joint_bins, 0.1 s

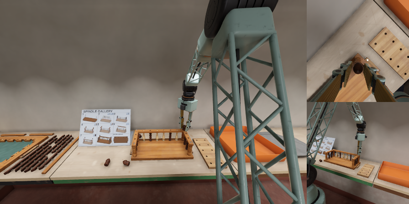R joints 27 24 107 0 49 45, 646 -317 1004, 0 0 -100, -96 -30 0, 40. Torso joints 11. Base. Head -21 20. Camera 67 177 1482, 88 -34 -34, -36 -93 0

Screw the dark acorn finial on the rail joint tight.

128 128 128 128 128 96 58 128 128 128 128 128 128
